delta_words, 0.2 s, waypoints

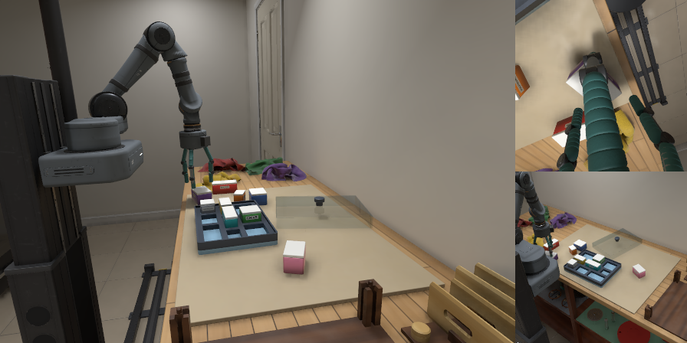R -243 308 1166, 1 100 0, -89 1 -45, 96. Base. Camera 396, -1 23 97, 100 3 0

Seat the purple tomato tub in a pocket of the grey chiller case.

R down 3 tipaway 0
